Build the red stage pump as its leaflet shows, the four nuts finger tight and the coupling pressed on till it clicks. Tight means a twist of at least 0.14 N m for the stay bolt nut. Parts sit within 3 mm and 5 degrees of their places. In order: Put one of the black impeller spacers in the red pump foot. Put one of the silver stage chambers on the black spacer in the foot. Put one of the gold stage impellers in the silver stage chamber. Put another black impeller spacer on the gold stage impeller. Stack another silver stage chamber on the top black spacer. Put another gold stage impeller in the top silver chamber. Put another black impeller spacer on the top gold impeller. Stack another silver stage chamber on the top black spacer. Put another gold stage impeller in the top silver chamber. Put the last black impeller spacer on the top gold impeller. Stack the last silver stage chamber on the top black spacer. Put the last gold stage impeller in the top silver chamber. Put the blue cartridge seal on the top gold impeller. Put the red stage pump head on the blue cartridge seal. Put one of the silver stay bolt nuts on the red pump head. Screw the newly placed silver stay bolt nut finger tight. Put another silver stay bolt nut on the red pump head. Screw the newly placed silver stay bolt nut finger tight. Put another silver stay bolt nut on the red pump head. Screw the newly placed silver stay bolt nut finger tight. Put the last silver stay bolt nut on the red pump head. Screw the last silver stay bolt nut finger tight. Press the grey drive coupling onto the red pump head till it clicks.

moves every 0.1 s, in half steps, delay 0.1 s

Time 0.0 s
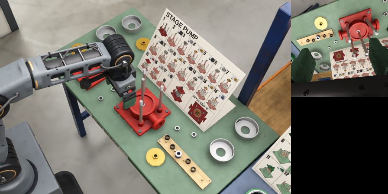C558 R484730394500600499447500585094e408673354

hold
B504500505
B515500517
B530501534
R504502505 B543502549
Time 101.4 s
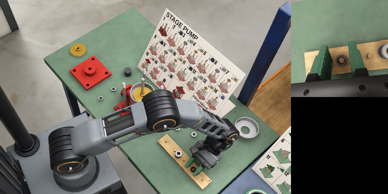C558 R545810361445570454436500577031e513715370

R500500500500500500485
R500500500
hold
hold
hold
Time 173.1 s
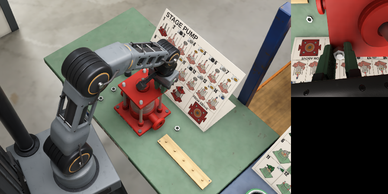C558 R518771426499600499431500572018e466677376

R503500500502614499500
R503500500500616500500
R503500500501616502500
R503500500501616502500
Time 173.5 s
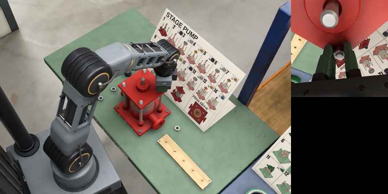C558 R518771426499600500511500599018e465677376

R503500500500616500500
R503500500500616500500
R503500500500616500500
R502500499500614500500
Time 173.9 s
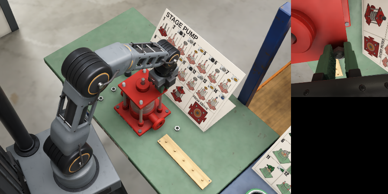C558 R518771427499600501583500555018e465677375

R502500499500614500500
R502500499500614500500
R502500499500608500510
R502500499500568500500
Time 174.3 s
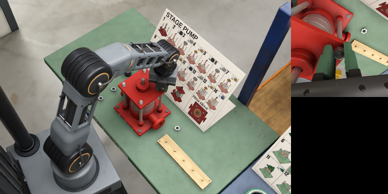C558 R519771427500600500596500472018e465677375

hold
hold
R500500500500492500500
R500500500500452500500
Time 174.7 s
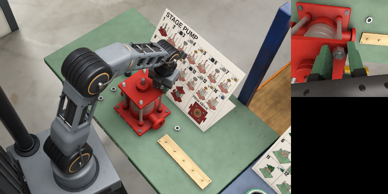C558 R519771426501600500584500445028e465677375

R500500500500408500500
R500500500500388500500
R500500500500386500500
R500500500500386500500
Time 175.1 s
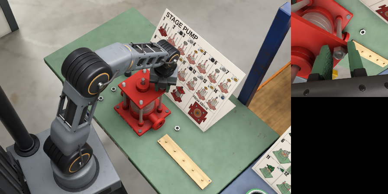C558 R519771426500600500600500499028e465677375

R500500500500384500500
R500500500500384500500
R500500500500386500500
R499500498499386498500
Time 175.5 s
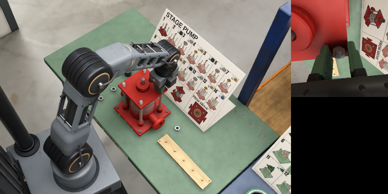C558 R519771426499600500565500576028e466677376

R499500498500384497500
R500500500500384500500
R502500499500386500500
R502500499500386500500
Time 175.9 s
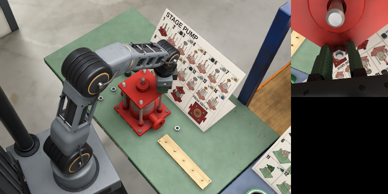C558 R518771426499600500483500599028e466677376

R500498500499386498500
R500500500499384498500
R500500500500384500500
R500500500500386500500
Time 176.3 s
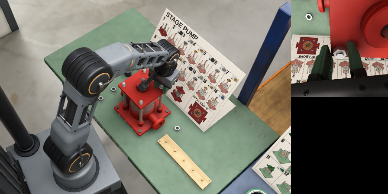C558 R519771426500600499414500550028e466677376

R500500500499386498500
R500500500499386498500
R500500500500384500500
R500500500500384500500
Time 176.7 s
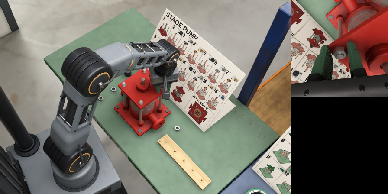C558 R519771426500600499406500467028e465677376

R500500500500384500500
R500500500500386500500
R500500500500394497472
R500500500500434497500
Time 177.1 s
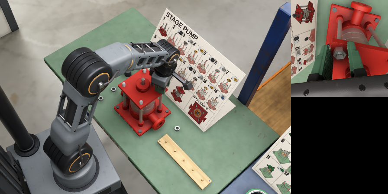C558 R519771426500600499465500406028e465677376

R500498500500476500500
hold
hold
hold
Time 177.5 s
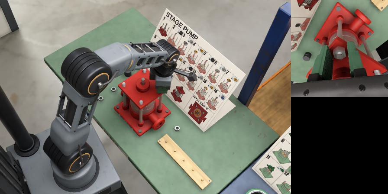C558 R519771426501600500495500400028e465677375

hold
hold
hold
hold
R500500500500546500500
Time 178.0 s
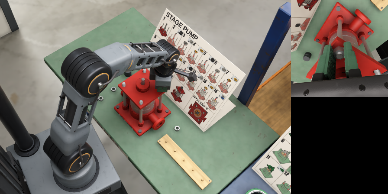C558 R519771426501600500494500400018e465677375

R500500500500592500500
R500500500500606500500
R500500500501606502500
R500500500501608502500
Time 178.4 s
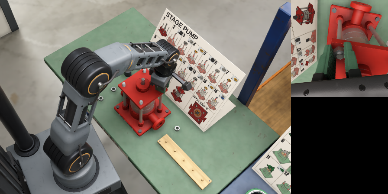C558 R519771426501600499444500417018e465677375

R501500502501608502500
R501500502500608500500
R501502502500608500500
R501502502501606502500
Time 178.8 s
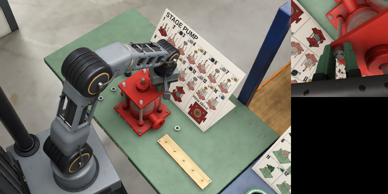C558 R518771426500600499401500485018e465677376

R501502502501608502500
R501500502501608502500
R501500502501608502500
R501500502501608502500
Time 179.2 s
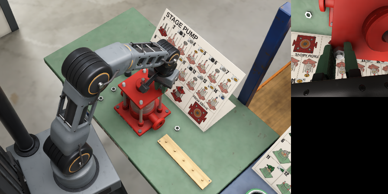C558 R518771426500600499421500561018e466677376

R503500500501608502500
R503500500501608502500
R503500500500606500500
R503500500500608500500
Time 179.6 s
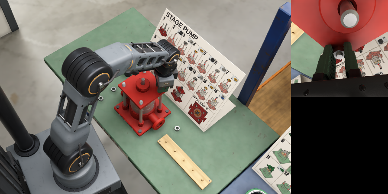C558 R518771426499600500491500600018e466677376

R503500500500608500500
R503500500500608500500
R503500500502604499500
R503500500502582499500
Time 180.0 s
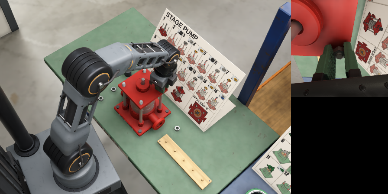C558 R518771426499600500566501575018e466677376

R503500500500556500500
R502500499500530500500
hold
hold
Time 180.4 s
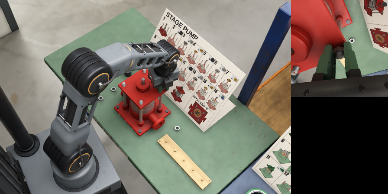C558 R518771426500600500592500539018e465677375

R502500499500500500511
hold
hold
hold
hold
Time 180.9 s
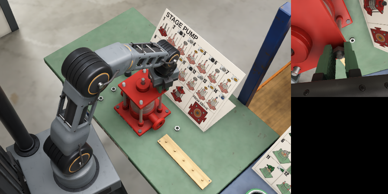C558 R518771426500600500592500538022e465677375

hold
hold
hold
R503476497500494500500
R506456492500484500500
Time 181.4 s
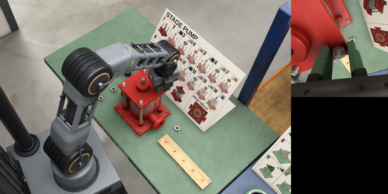C558 R519771426499600500592500539029e466677375

R520464477500454500500
R534484463500424500500
R538500459500412500500
R535510461499408498500
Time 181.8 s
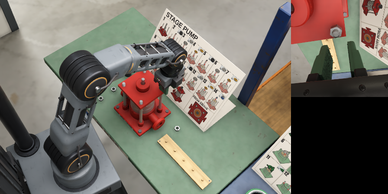C558 R524764421499600501569500573029e465676372

R528524468499408498500
R522534476500408500500
R517540483500408500500
R515544484499408498500
